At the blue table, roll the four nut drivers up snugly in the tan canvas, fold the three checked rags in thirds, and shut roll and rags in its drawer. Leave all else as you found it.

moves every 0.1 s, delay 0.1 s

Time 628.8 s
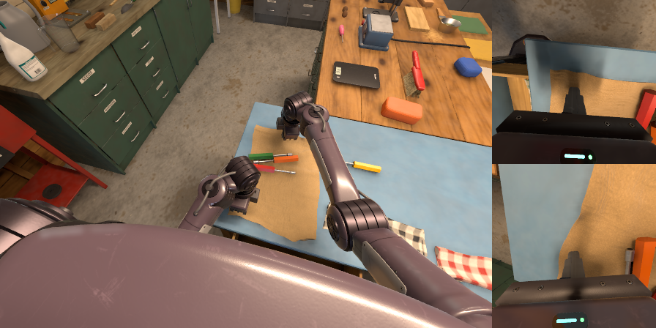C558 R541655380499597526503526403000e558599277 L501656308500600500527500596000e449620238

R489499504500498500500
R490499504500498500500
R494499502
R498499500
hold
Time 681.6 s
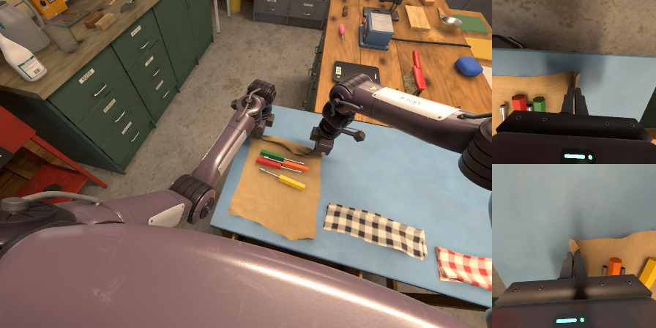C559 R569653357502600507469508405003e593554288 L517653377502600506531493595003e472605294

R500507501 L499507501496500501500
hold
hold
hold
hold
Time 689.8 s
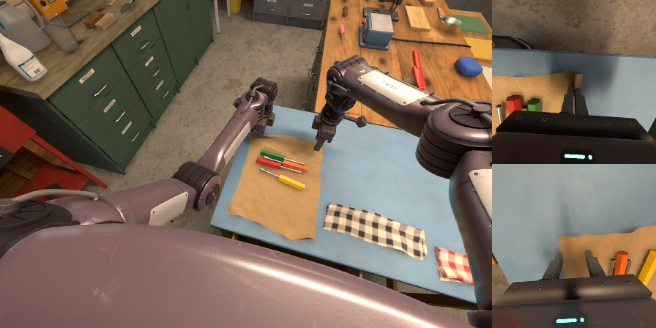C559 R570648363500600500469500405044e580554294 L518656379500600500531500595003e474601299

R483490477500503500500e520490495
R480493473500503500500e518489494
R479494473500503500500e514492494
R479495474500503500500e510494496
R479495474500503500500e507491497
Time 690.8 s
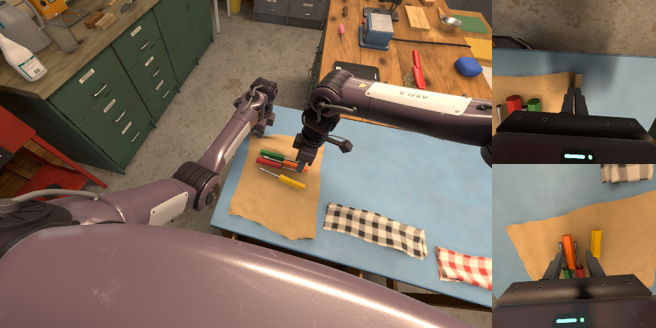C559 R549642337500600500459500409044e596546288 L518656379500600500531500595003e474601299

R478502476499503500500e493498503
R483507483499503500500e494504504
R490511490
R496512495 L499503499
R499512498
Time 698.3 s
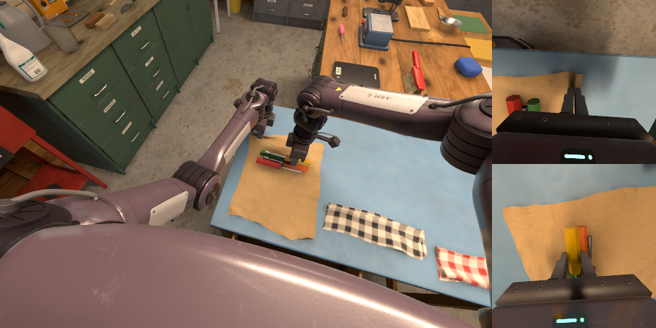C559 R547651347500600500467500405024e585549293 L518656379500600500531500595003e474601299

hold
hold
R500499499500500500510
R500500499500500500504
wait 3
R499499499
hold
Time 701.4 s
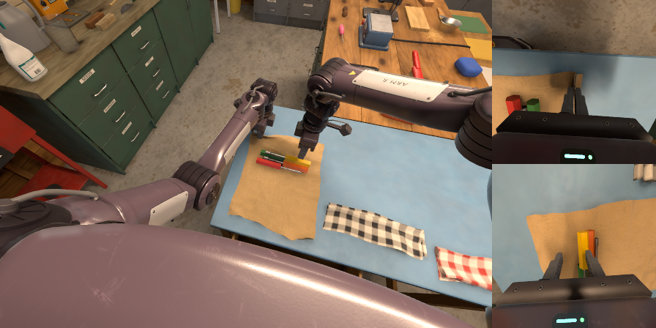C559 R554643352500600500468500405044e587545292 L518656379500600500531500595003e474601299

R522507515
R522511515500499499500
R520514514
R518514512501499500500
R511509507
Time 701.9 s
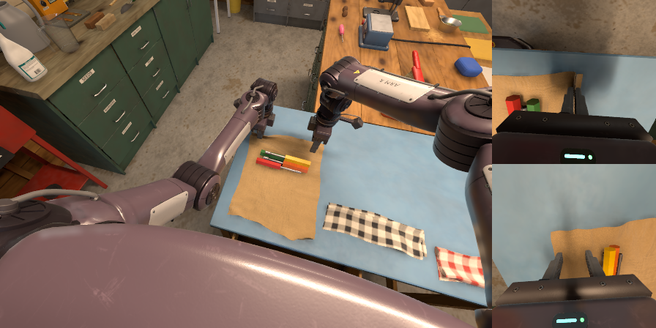C559 R567648361500600499468499405044e581549294 L518656379500600500531500595003e474601299

hold
hold
hold
hold
hold
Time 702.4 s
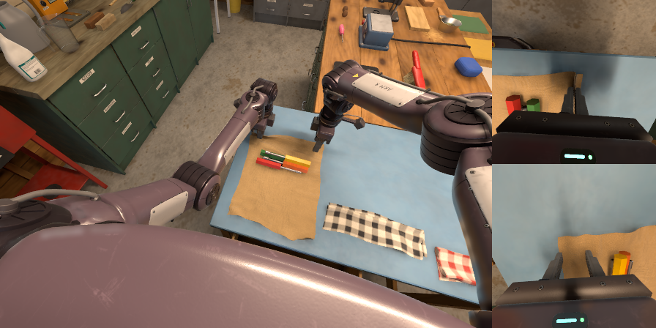C559 R570650364500600500469500405044e579552294 L518656379500600500531500595003e474601299

hold
R500499497
hold
hold
R500500498
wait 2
R500504499
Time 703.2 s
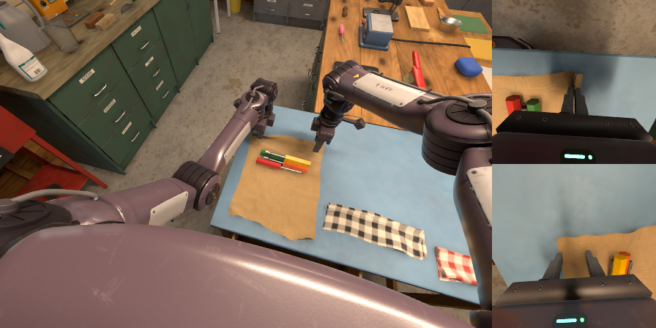C559 R570650363500600500469500405044e580552294 L518656379500600500531500595003e474601299

R500509500
R500510500
R499509499
R500507499
R500506498
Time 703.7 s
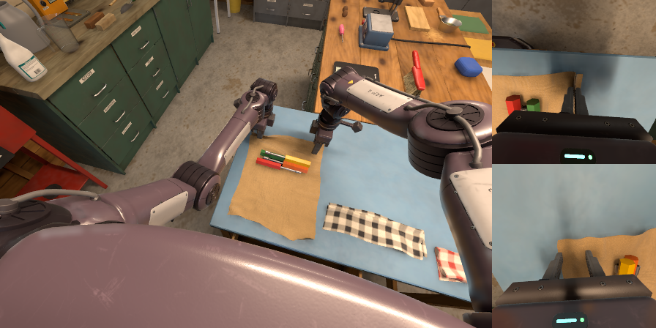C559 R570655364500600500469500405044e577555295 L518656379500600500531500595003e474601299

hold
hold
hold
hold
R499501498
R499503498
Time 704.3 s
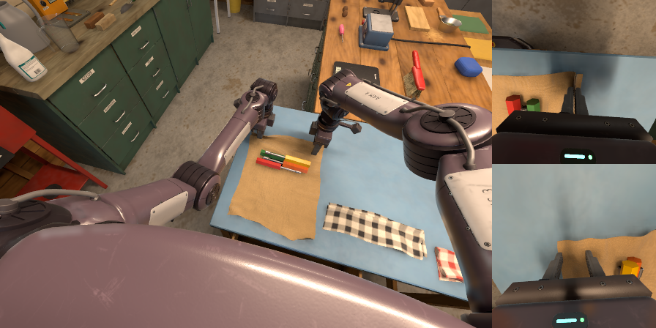C559 R570656364500600500469500405044e576557295 L518656379500600500531500595003e474601299

R499504497
hold
hold
R499503497
hold
R499503497500500500495
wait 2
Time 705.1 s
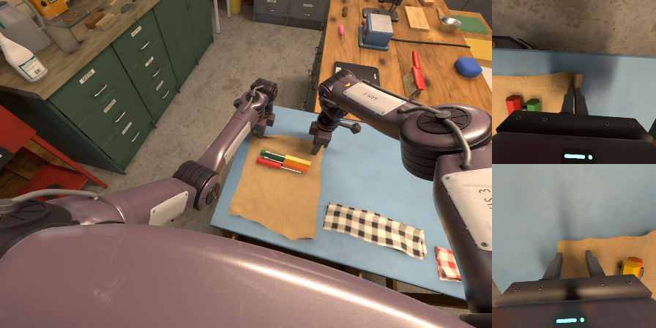C559 R570657365500600500469500405044e575557295 L518656379500600500531500595003e474601299

hold
R500502497500500500496
hold
R499503496499500500495
R499503495
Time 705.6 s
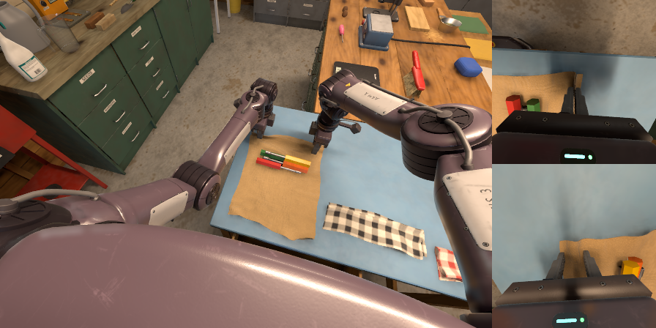C559 R570657365500600500469500405031e576557295 L518656379500600500531500595003e474601299

R499503494500500500495
R499503494
R499503494499500500496
R499503493
R499503494500500500495
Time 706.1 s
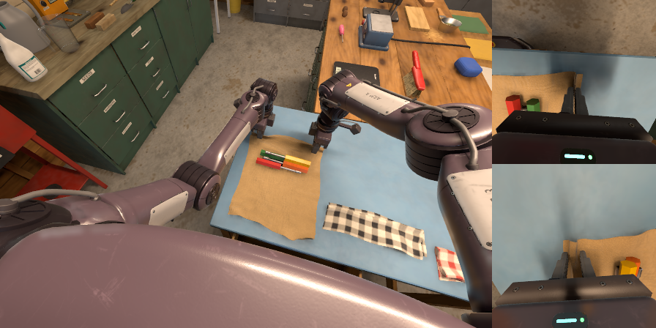C559 R570657364500600500469500405022e577556295 L518656379500600500531500595003e474601299

R499503494
R499503494499500501496
R498503493
R499504494499500500496
R499504494
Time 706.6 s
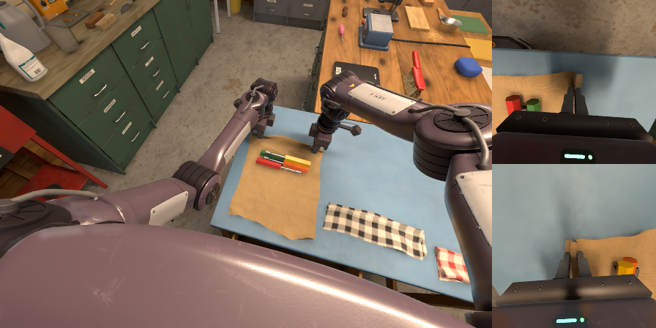C559 R569657362500600500469500405011e579556294 L518656379500600500531500595003e474601299

R499503493500499500494
R499504493500499500494
R499504494499500500500
R499504494
R499503493
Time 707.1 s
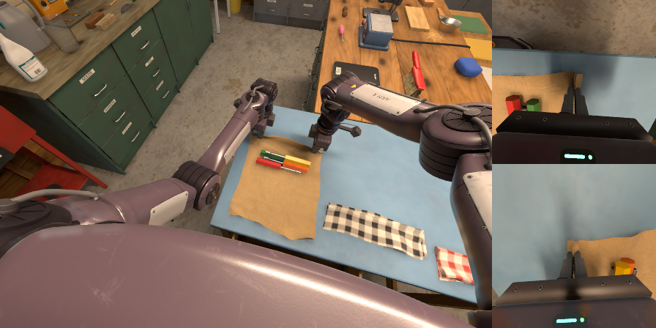C559 R569657361500600501469501405004e581555294 L518656379500600500531500595003e474601299

R499504493
R499503494
R499503494
R499504495
hold
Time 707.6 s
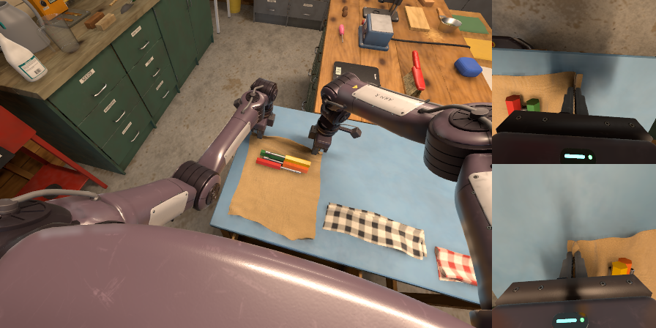C559 R569657360500600501469501405004e583555293 L518656379500600500531500595003e474601299

R499503496
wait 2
R500499494501500499500 L499498498502499499500
R500494493503500499500 L499494496505499499500
R501491494505500498500 L498491495506500499500
R500489494506500498500 L498489494507500498500
R499489494507500498500 L498489494507500497500
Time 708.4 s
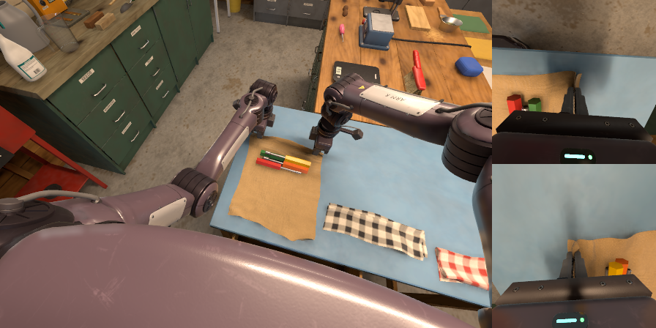C559 R569655358502600505469505405003e589552290 L517654378501600505531495595003e472604295

R498490495507500498500 L498491494507500498500
R498492495507500498500 L498491495508500498500
R498492495508500498500 L498491494508500498500
R498492494508500497500 L498492493507500498500
R498492493507500497500 L498492493507500497500
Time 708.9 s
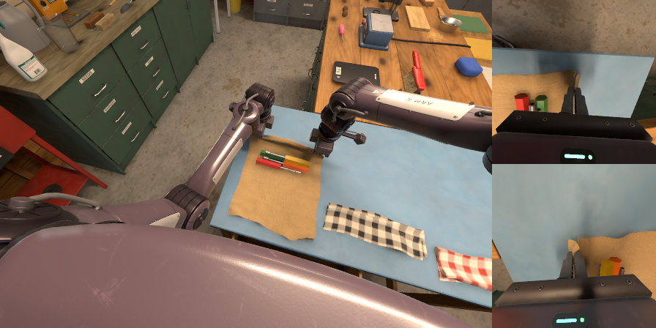C559 R568650356506598519470520407003e599548286 L517649375506598520530480593003e467611288

R498493493507500498500 L497493492507500497500
R498494493507500498500 L497494491508500498500
R498494493508500498500 L497495492508500498500
R498494492508500498500 L497494491507500497500
R498495492507500497500 L497495491507500497500
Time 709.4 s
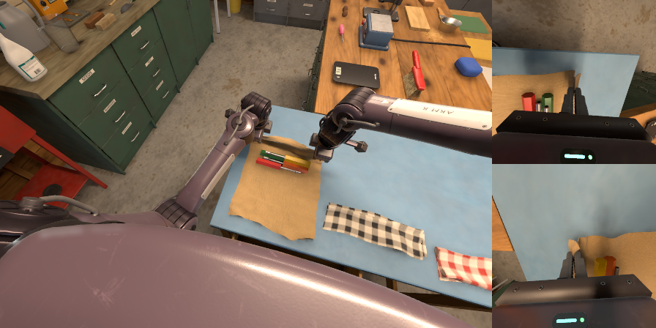C559 R567646353510594533471534411003e605546281 L516645371510594533529465589003e459616281

R497495492507500497500 L497496491508500498500
R497496492507500498500 L497497491508500498500
R497497491507500498500 L497497491507500498500
R497497491507500498500 L497498490507500498500
R498498491507500497500 L497499490507500497500
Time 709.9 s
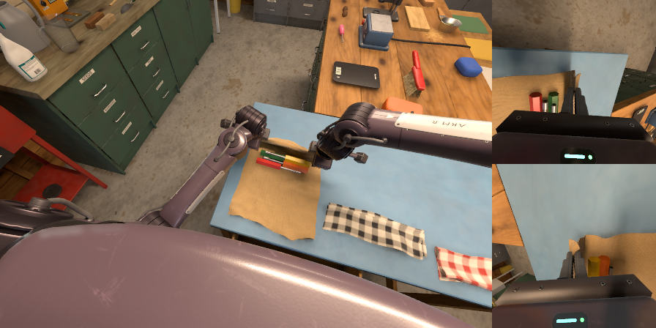C559 R566644349515588545473547416003e609545278 L514643367514588546527452583003e449618275

R497498490507500497500e501500500 L497499490507500497500
R496498491507500498500e501500499 L497498491507500498500
R498498495e501501499 L498499494
R500499498501500500500
hold
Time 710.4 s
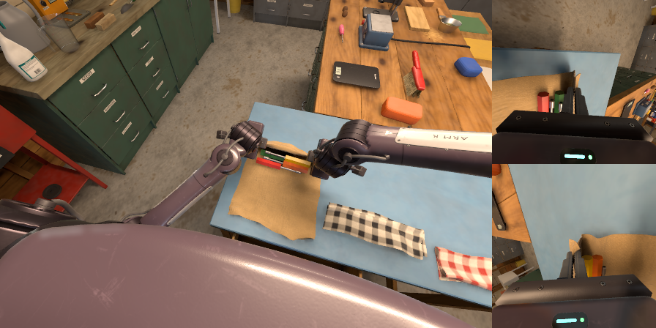C559 R565643345518582555475558422004e610545277 L513643363518581556525441577003e438618272

hold
hold
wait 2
R499499499
hold
hold
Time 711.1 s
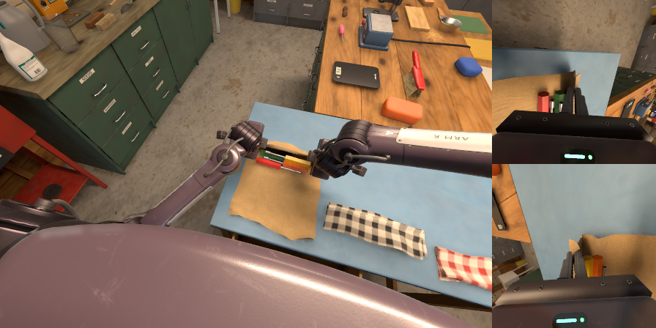C559 R565643345518582555475558422004e610545277 L513643362518581556525442577003e438618272

R498499497503500499500 L498499496503500499500
R498500494505500498500 L498500493505500498500
R498500493506500498500 L497501492506500498500
R498500493506500498500 L497500492506500498500e484497500
R498501493506500498500 L498500492506500498500e486496500
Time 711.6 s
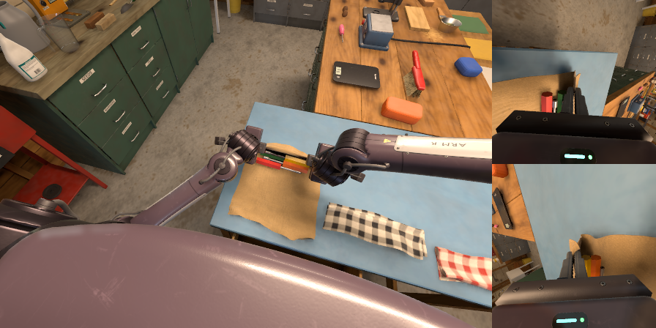C559 R565643343520577561476564427004e611546277 L512643360520577561523436573003e432617272

R498501494506500498500 L499501492506500498500e485495503
R498501493505500499500 L498502493505500499500
R498501493505500499500 L498502493505500499500
R498502493505500498500 L498501492505500498500
R498502493504500498500 L498502492505500498500
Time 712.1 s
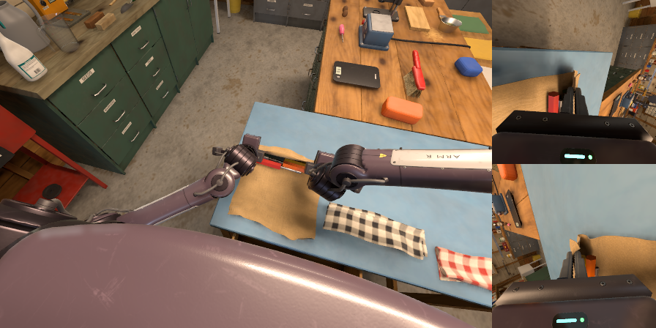C559 R564644340522570568478571433004e611548276 L512644357522570568521429567003e423614274

R498502493504500499500 L498503492504500499500
R498502494504500499500 L498502493504500499500
R499501496503500499500
hold
R499499499
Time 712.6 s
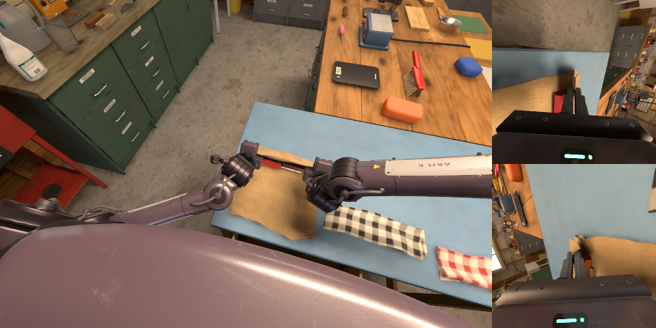C559 R563645337524565573480576439004e610549278 L511645353523565573519424562003e419611275

hold
hold
hold
L500500498
hold
L500500499
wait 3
